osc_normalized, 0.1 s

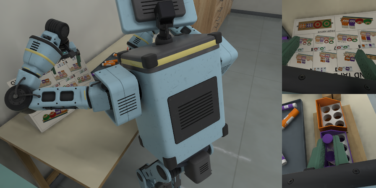R 431 -107 116, 39 -66 -64, -86 -51 0, 18. L 394 341 307, 20 1 -98, 0 100 1, 110. Base. Camera -521 473 833, 66 -39 -64, -53 -85 -3

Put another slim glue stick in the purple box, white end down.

[0.000, 0.000, -0.015, 0.000, 0.000, 0.000, 0.75, 0.000, 0.000, 0.000, 0.000, 0.000, 0.000, -1.00, 0.000, 0.000, 0.000]
